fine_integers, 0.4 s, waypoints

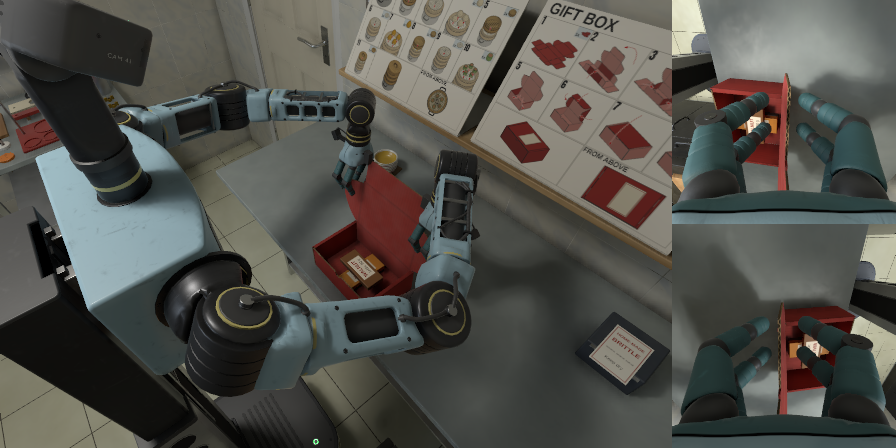R 532 -141 992, -12 0 -99, -99 2 12, 28, tips 19 -22 131, 19 22 131, -19 22 131, -19 -22 131. L 532 139 993, -12 0 -99, 99 5 -12, 28, tips 18 22 131, 19 -22 131, -19 -22 131, -19 22 131. Base. Camera 68 -475 1703, 36 56 -75, 80 -60 -6
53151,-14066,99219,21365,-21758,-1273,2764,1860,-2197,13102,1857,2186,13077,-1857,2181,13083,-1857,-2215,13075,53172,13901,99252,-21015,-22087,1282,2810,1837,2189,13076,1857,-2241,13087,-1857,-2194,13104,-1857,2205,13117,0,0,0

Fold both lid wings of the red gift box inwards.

53088,-14131,99291,21471,-21678,-1253,1278,1860,-1323,13099,1857,1502,13073,-1857,1496,13079,-1857,-1531,13071,53148,13891,99190,-21016,-22085,1283,1476,1837,1489,13073,1857,-1537,13084,-1857,-1348,13101,-1857,1359,13114,-5,2,0
